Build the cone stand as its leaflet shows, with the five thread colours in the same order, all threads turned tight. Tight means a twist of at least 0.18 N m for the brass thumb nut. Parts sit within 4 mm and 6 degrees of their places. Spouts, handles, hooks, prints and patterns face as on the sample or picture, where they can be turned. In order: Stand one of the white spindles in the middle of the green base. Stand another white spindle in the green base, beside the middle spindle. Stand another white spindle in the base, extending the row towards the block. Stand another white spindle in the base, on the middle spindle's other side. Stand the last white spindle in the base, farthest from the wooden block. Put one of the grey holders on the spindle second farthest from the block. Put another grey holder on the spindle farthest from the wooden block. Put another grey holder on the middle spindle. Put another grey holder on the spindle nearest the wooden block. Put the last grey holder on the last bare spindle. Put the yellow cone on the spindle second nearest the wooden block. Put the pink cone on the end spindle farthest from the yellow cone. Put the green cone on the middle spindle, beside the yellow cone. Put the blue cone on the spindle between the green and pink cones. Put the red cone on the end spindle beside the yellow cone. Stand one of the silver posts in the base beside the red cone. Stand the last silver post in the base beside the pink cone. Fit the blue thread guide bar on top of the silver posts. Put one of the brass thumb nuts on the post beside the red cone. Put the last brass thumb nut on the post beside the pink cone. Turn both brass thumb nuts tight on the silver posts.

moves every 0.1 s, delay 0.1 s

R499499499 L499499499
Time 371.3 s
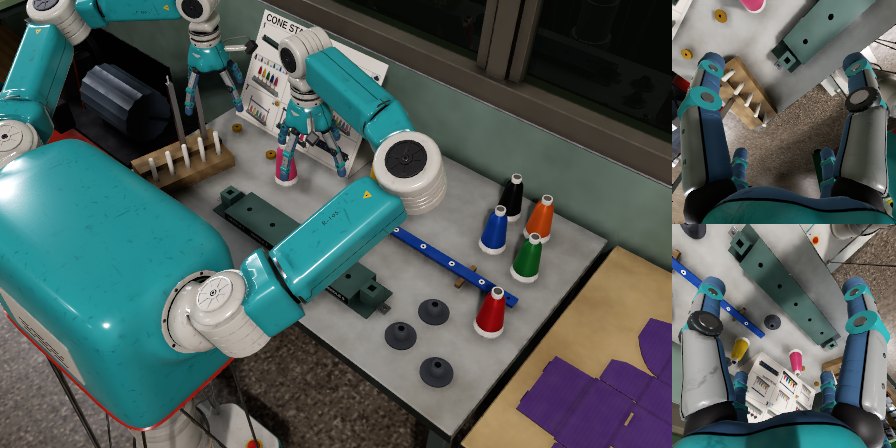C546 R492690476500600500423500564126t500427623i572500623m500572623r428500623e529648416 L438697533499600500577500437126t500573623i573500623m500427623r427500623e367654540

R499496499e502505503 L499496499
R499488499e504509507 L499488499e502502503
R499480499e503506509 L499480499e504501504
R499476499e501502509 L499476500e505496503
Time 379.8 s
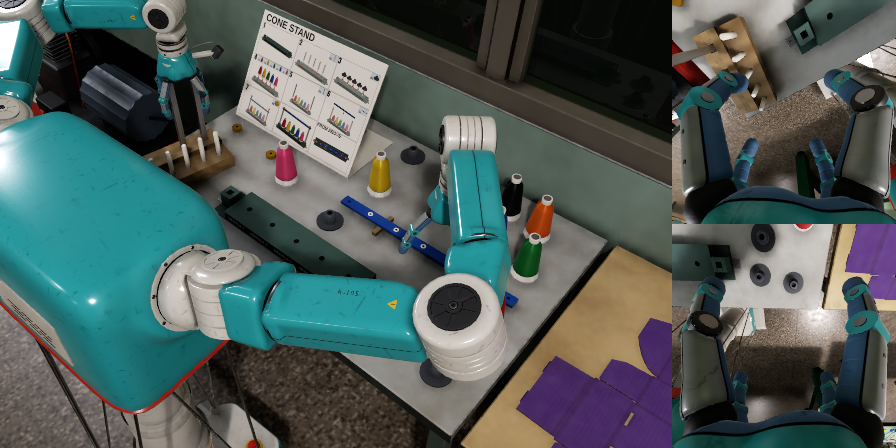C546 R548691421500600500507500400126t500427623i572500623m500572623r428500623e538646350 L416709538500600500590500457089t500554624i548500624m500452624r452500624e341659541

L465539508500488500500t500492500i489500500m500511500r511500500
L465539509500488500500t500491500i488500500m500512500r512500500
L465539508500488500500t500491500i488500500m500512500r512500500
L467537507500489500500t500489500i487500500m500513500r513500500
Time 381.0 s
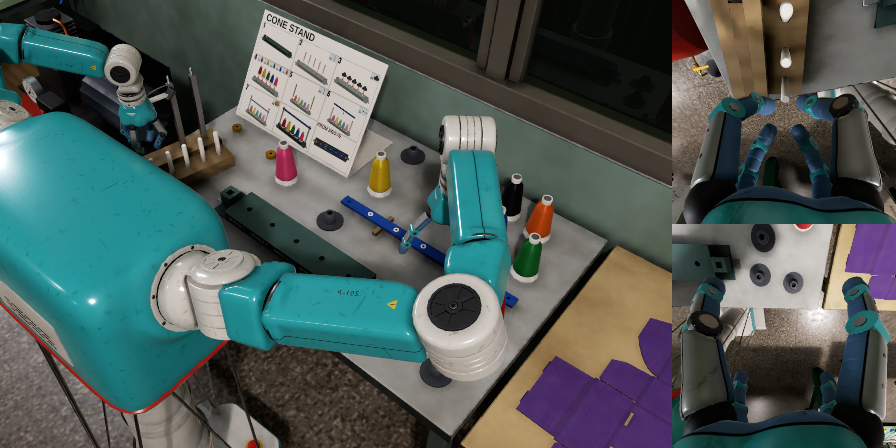C546 R548691421500600500507500400126t500427623i572500623m500572623r428500623e538646350 L389739544500600500599500484027t500522622i519500621m500482621r481500621e321664534

L500497500t500504502i507500503m500492503r493500503
Lm500488505
hold
hold
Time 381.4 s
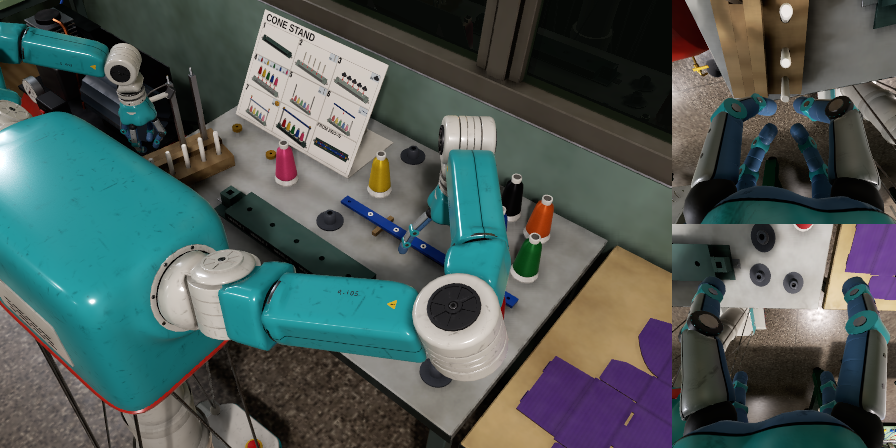C546 R548691421500600500507500400126t500427623i572500623m500572623r428500623e538646350 L390739544500600500599500484031t500523623i521500622m500479623r479500622e321663534

L500513499t500498500i499500500m500502500r501500500
L500526498t500495500i496500500m500504500r504500500
L500528498m500504500
L500523499t500495500i496500500m500504500r504500500
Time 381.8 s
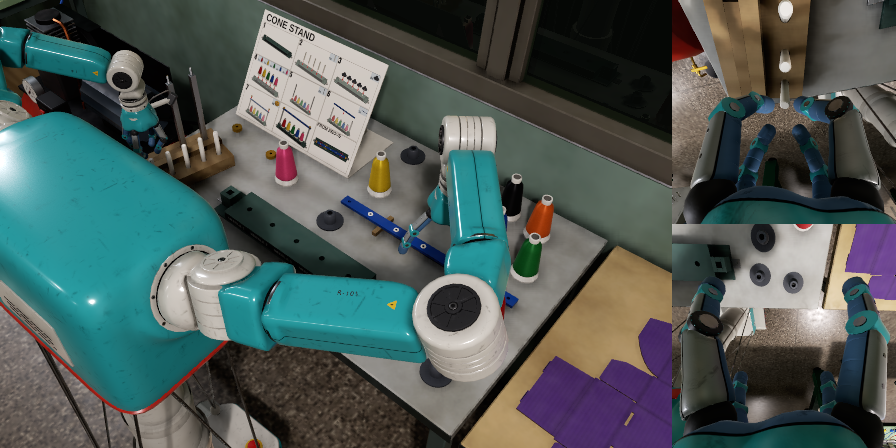C546 R548691421500600500507500400126t500427623i572500623m500572623r428500623e538646350 L390746543500600500599500484027t500520623i520500623m500480623r480500623e323668535

L500517499t500495500i496500500m500504500r504500500
L500512499t500496500i496500500m500504500r504500500
L500507499t500495500i496500500m500505500r504500500
L499502500t500495500i496500500m500505500r504500500
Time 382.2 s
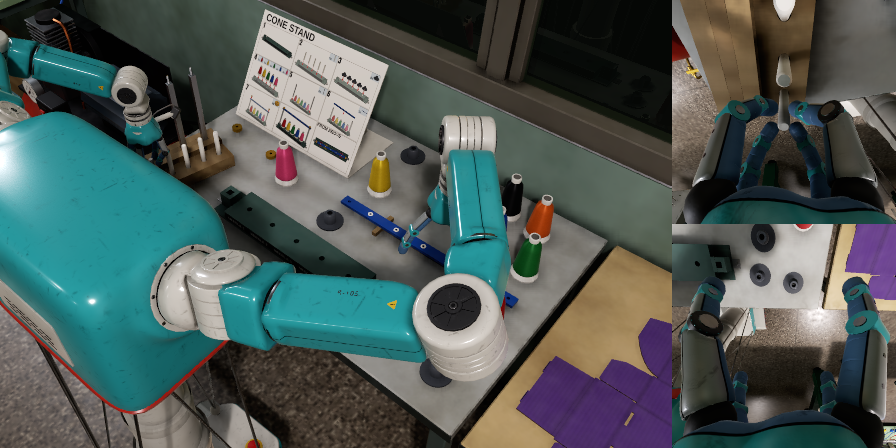C546 R548691421500600500507500400126t500427623i572500623m500572623r428500623e538646350 L390754543500600500599500484017t500514623i516500623m500484623r484500623e324672535

Lt500495500i496500500m500505500r504500500
Lt500495500i496500500m500505500r504500500
Lt500501500i495500500m500501500r505500500
Lt500501499i495500500r501500500
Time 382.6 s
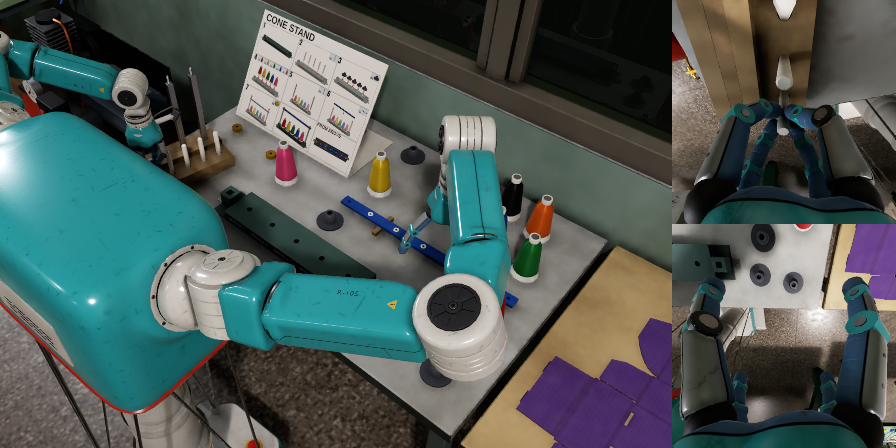C546 R548691421500600500507500400126t500427623i572500623m500572623r428500623e538646350 L390754543500600500599500484009t500510624i512500623m500488624r488500623e324672535

Lt500498499i499500500m500503499r502500499
L500500500t500486493i483500489m500520489r518500489
Lt500476484i470500475m500533475r531500475
Lr531500476
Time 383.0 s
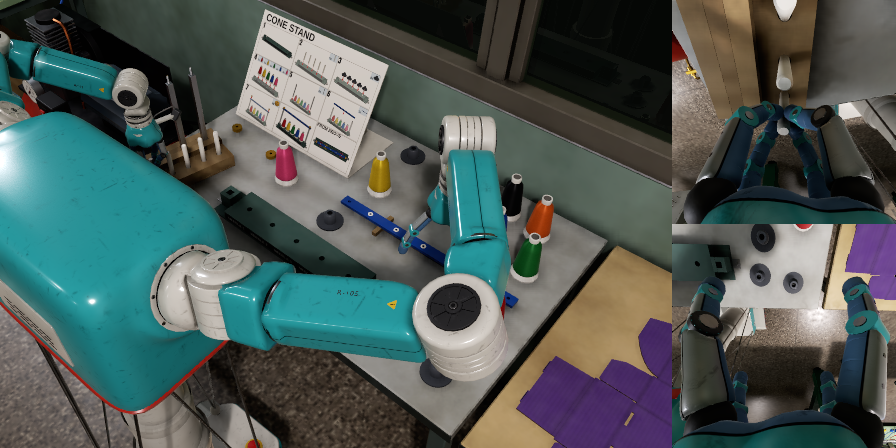C546 R548691421500600500507500400126t500427623i572500623m500572623r428500623e538646350 L390754544500600500599500484006t500509623i509500622m500489623r490500623e324672535

L500497499i472500477r529500477
L500491499t500479485i472500478r529500478
L499485499
L500477499
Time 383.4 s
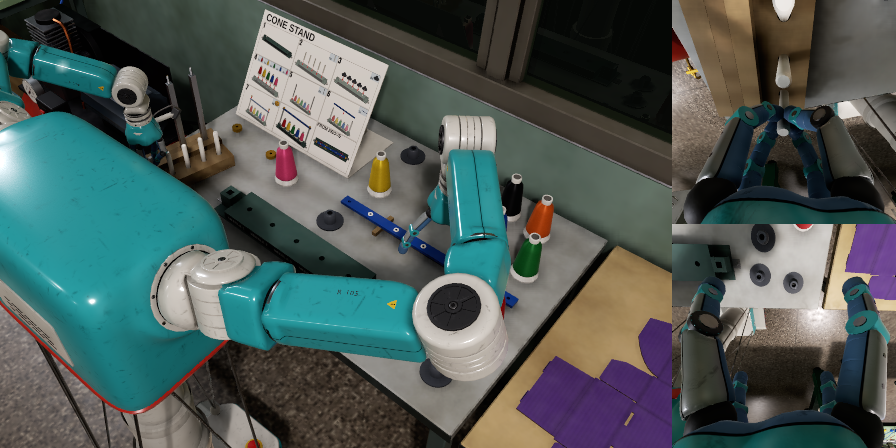C546 R548691421500600500507500400126t500427623i572500623m500572623r428500623e538646350 L390751543500600500599500484005t500508622i509500622m500490623r490500622e323670535

L503472498
L512476493
L524483486500499500500
L536486480500498500500
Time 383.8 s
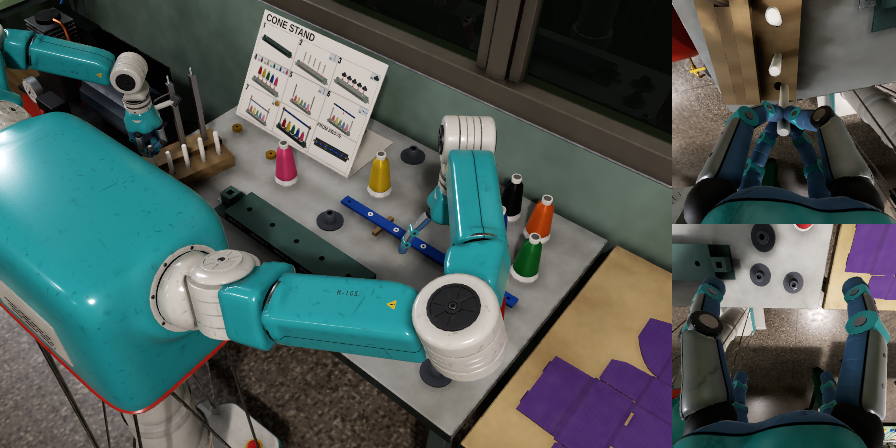C546 R548691421500600500507500400126t500427623i572500623m500572623r428500623e538646350 L395741540500600500599500485005t500508622i509500622m500490623r490500622e326668536

L542488476500497500500
L544489475500497500500
L545490474500496500500e546509512
L545491474500496500500
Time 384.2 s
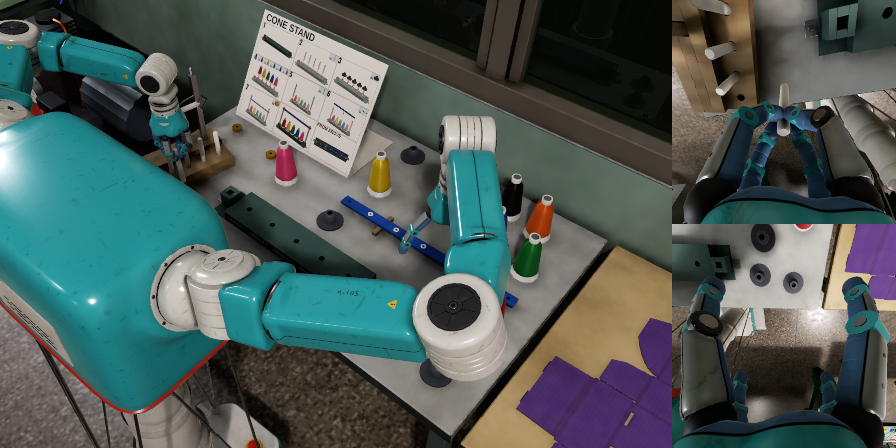C546 R548691421500600500507500400126t500427623i572500623m500572623r428500623e538646350 L415737530500600500599500489005t500508622i509500622m500490623r490500622e344673542

L545493474500496500500i473500479m500531475
L544497474500496499500
L544502473500497499500
L544503473500497500500
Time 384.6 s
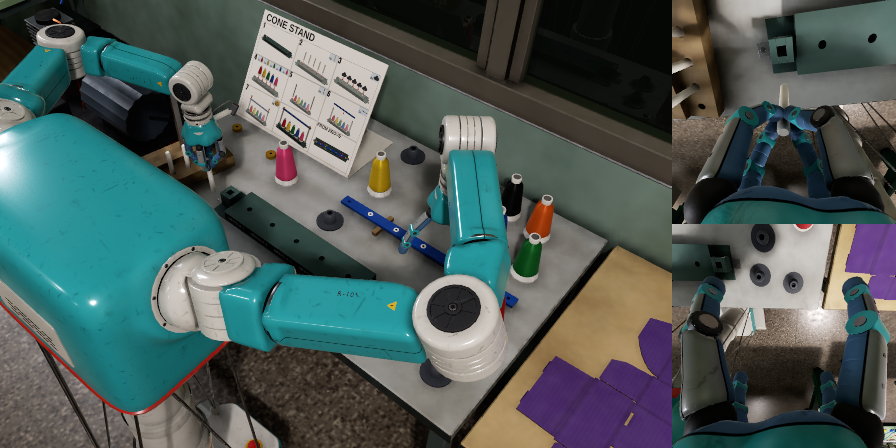C546 R548691421500600500507500400126t500427623i572500623m500572623r428500623e538646350 L435736519500600500600500495005t500508622i509500622m500490623r490500622e367678543

L544504473500496500500
L544503473500496499500
L544503473500496499500
L544502473500496500500
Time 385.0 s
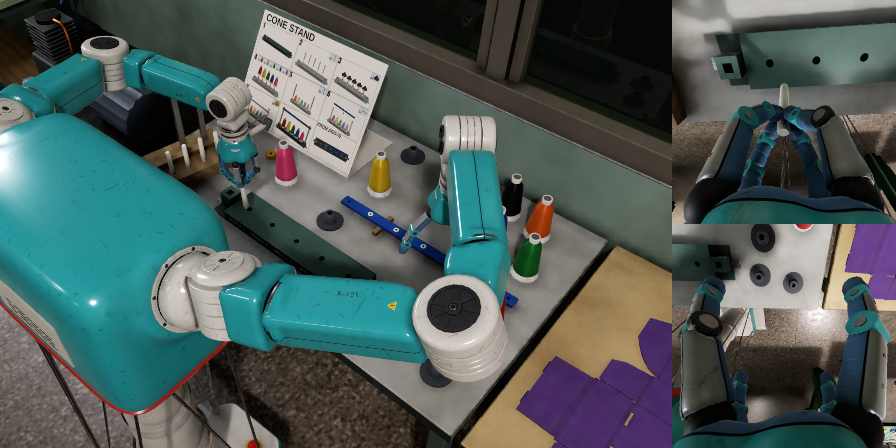C546 R548691421500600500507500400126t500427623i572500623m500572623r428500623e538646350 L454738508500600500600500501005t500508622i509500622m500490623r490500622e389681537

L544502473500497500500
L543503473500497499500
L539504475500497499500
L530505481
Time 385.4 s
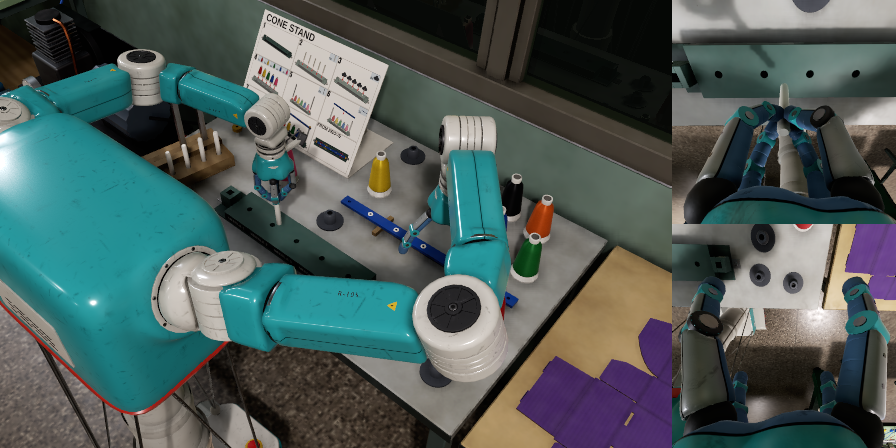C546 R548691421500600500507500400126t500427623i572500623m500572623r428500623e538646350 L473740497500600500600500506005t500508622i509500622m500490623r490500622e408683526

L521507487
L510504493
Lt500478485i474499480r529499479
hold
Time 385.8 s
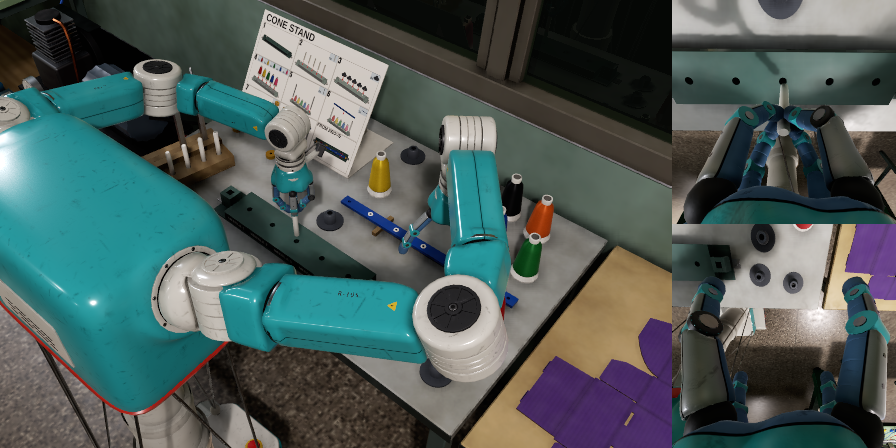C546 R548691421500600500507500400126t500427623i572500623m500572623r428500623e538646350 L479742493500600500600500506005t500508622i509500622m500490623r490500622e413684522

hold
L500499500
L500501500
L499503500500500501500
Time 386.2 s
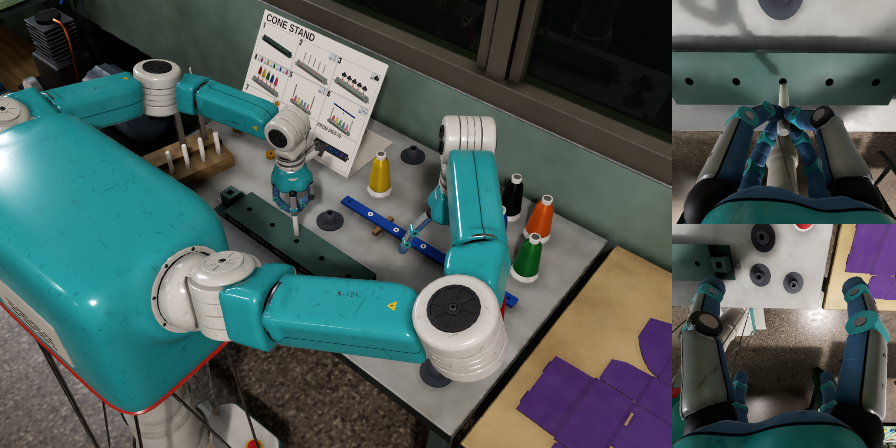C546 R548691421500600500507500400126t500427623i572500623m500572623r428500623e538646350 L479743493500600500600500506005t500508623i509500622m500490623r490500623e413684522

L499504500
L500504500
L500504500499500501500
L499504500
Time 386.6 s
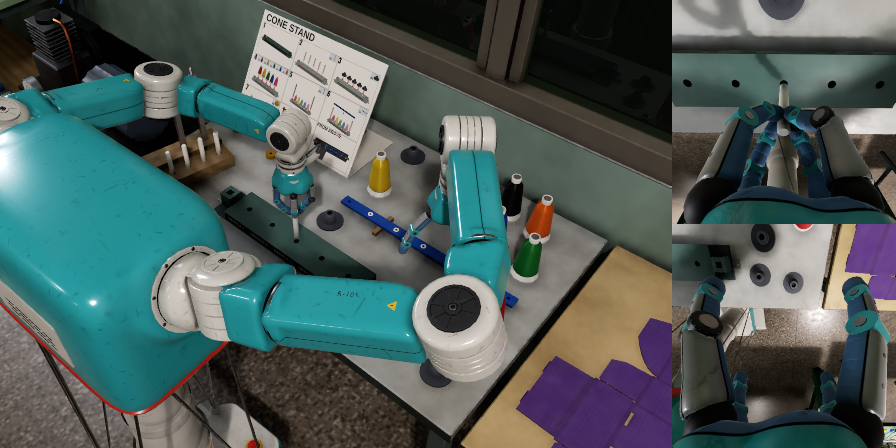C546 R548691421500600500507500400126t500427623i572500623m500572623r428500623e538646350 L479745494499600500600501506005t500508623i509500622m500490623r490500623e413685521

L499505500
L499505499t500478484i474499481r528499479
L499504499i474499481r528499479
L499504500i474499481r528499479
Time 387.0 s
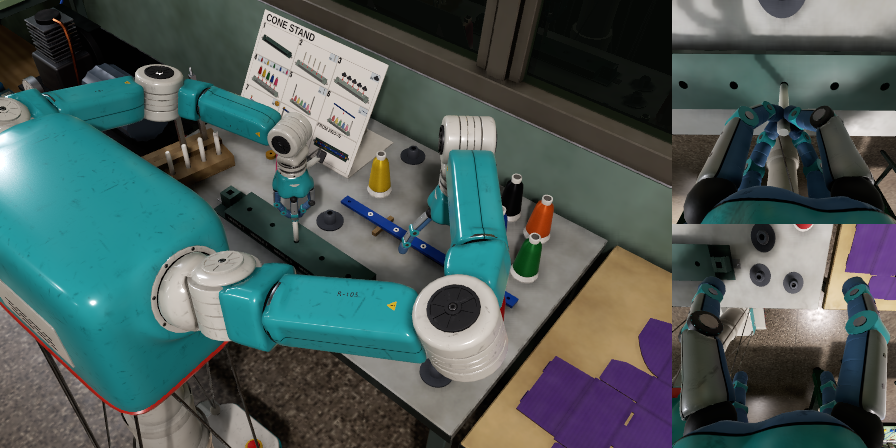C546 R548691421500600500507500400126t500427623i572500623m500572623r428500623e538646350 L479748494498600499600502506005t500508623i509500622m500490623r490500623e413686521

L500504500i474499480m501532474r528499478
L500504499i474499480r528499478
L499505499t500476482i473499479m501533472r530499476
L499506500t500474479i469499474m501536467r533499472
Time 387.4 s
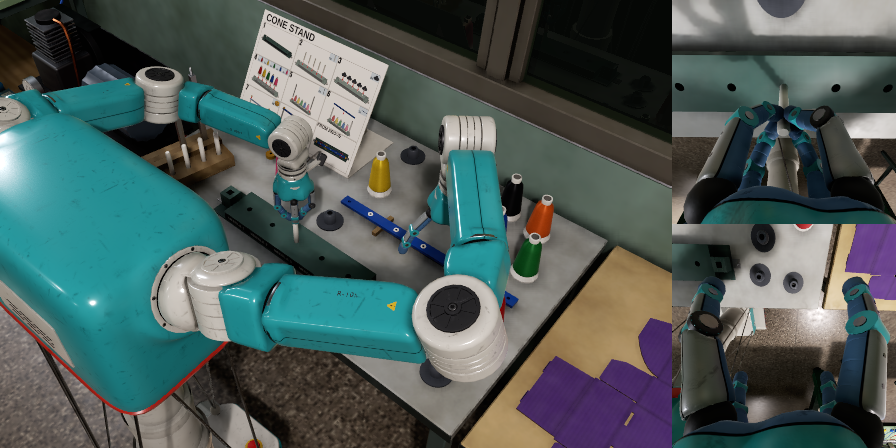C546 R548691421500600500507500400126t500427623i572500623m500572623r428500623e538646350 L479749494499600499600501506005t500508622i509500622m500490623r490500622e413687520

L499506501t500472476i467499470m501538463r536499468
L499507500t500471474i465499468m501539460r537499465
L499508500t500471475i466499469r537499466
L499509500i466499469m501539461r536499466
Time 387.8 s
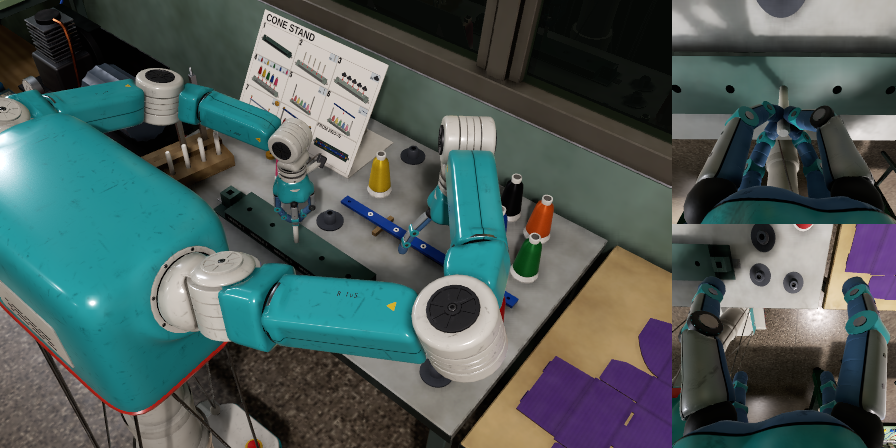C546 R548691421500600500507500400126t500427623i572500623m500572623r428500623e538646350 L479751494499600499600501506005t500508622i508500622m500490623r490500622e413688520

L499509500
L499509500i466499469r536499466
L499509500i466499469r536499466
L499509500i466499469m501539461r536499466
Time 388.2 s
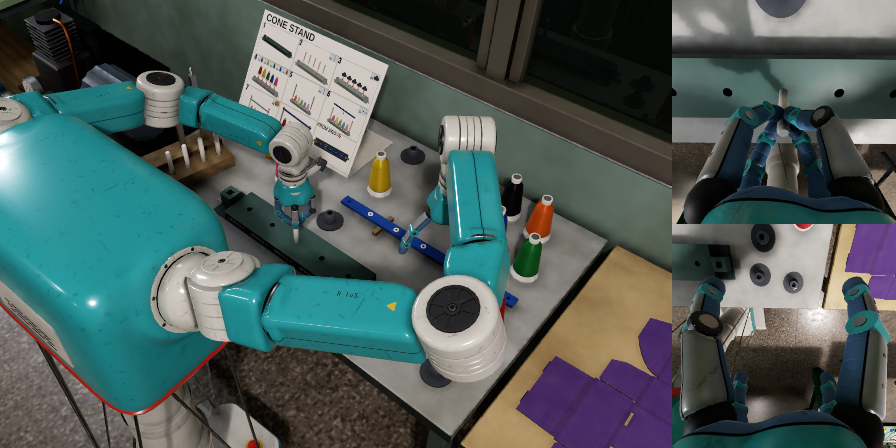C546 R548691421500600500507500400126t500427623i572500623m500572623r428500623e538646350 L479754494499600499600501506005t500508622i508500622m500490623r490500622e413689519

L499509500i466499469m501539461r536499466
L499509500i466499469m501539461r536499466
L499510500i466499469m501539461r536499466
L499512500t500472477i464500465m500538463r537500465
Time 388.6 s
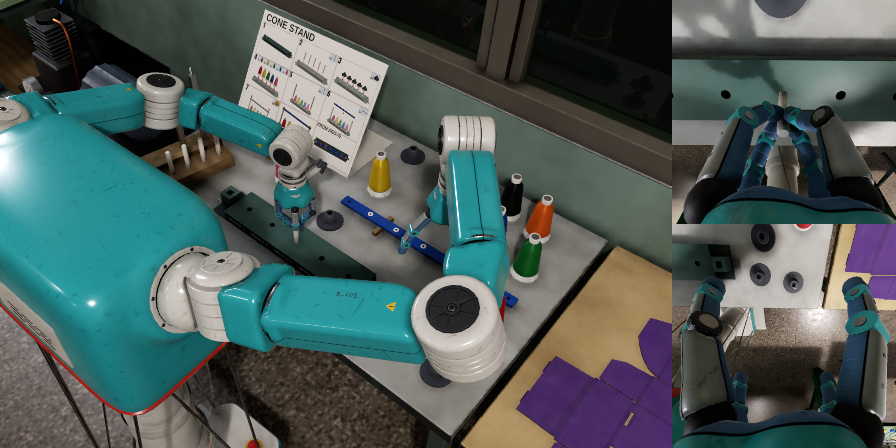C546 R548691421500600500507500400126t500427623i572500623m500572623r428500623e538646350 L479755494499600499600501506004t500507622i508500622m500490623r490500622e413690519

L499515500
L500499501
L499499501
hold
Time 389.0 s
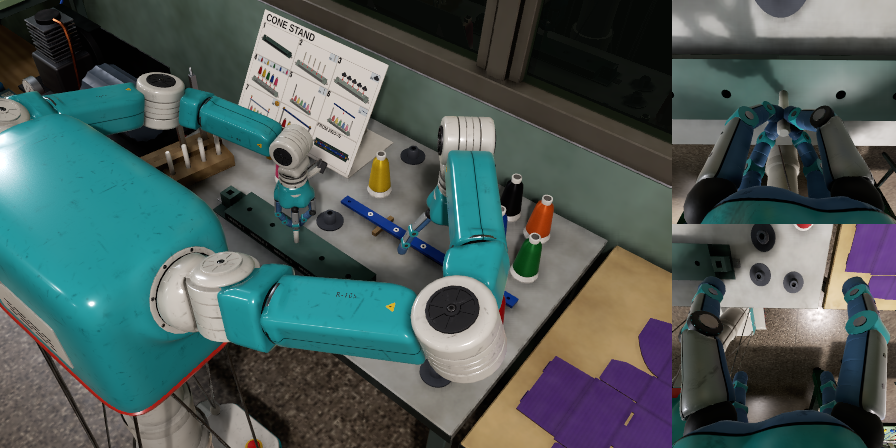C546 R548691421500600500507500400126t500427623i572500623m500572623r428500623e538646350 L480754494498600499600502506005t500508622i508500622m500490622r490500622e413690519

hold
hold
hold
L498501500t500479485i472500478m500530477r529500477
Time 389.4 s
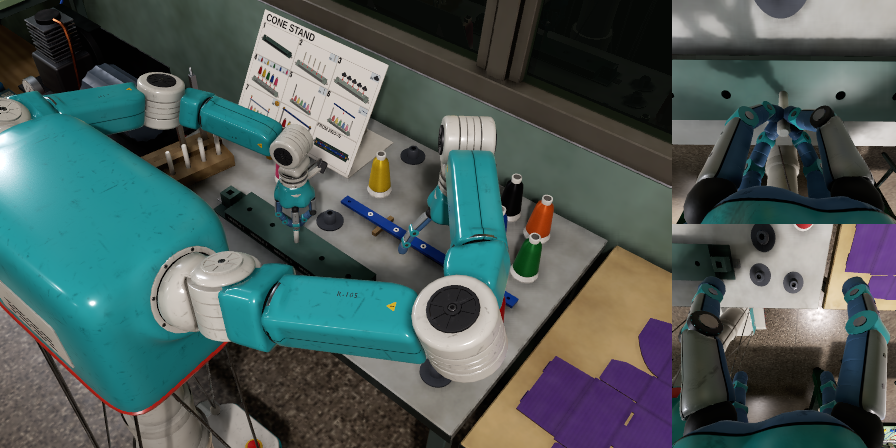C546 R548691421500600500507500400126t500427623i572500623m500572623r428500623e538646350 L480754494498600499600502506005t500508622i508500622m500490622r490500622e413690519

Lt500493497i491500495m500510495r510500495
Lt500501500i501500500m500499500r499500500
Lt500502500i502500500m500498500r498500500
L499500500t500503499i503500499m500497499r497500499
L499497499t500504500i504500500m500496500r497500500
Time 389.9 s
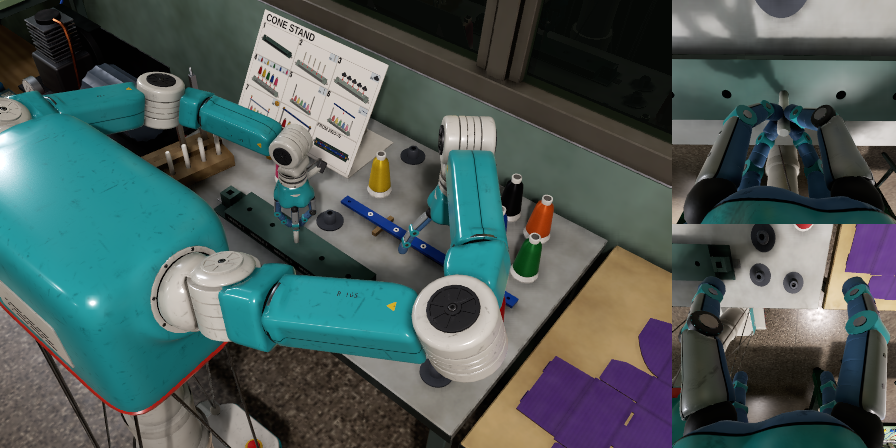C546 R548691421500600500507500400126t500427623i572500623m500572623r428500623e538646350 L479755494499600499600501506010t500511623i511500622m500487623r488500623e413690519

L499485499t500512500i511500501m500489500r489500500
L499473501m500491500
L494473508m500494500r493500500
L488479516
